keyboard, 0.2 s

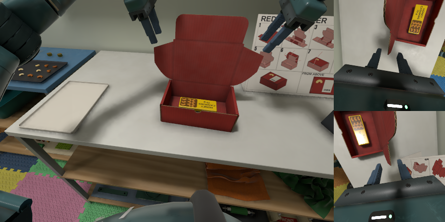R 284 149 446, -20 93 31, 20 -27 94, 44. L -36 149 515, 31 94 17, -21 24 -95, 44. Base. Head 12 43. Camera 392, 0 68 73, 100 0 0

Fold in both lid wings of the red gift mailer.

L> d1 w2
